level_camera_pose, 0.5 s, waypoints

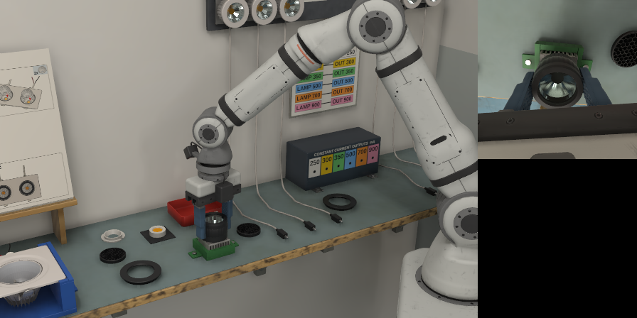R -50 669 1241, -1 100 0, 76 0 65, 57. Camera 724, 0 38 92, 100 0 0
R488667560499600500576500565057

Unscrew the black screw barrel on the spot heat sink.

R488667560500600500576500565073
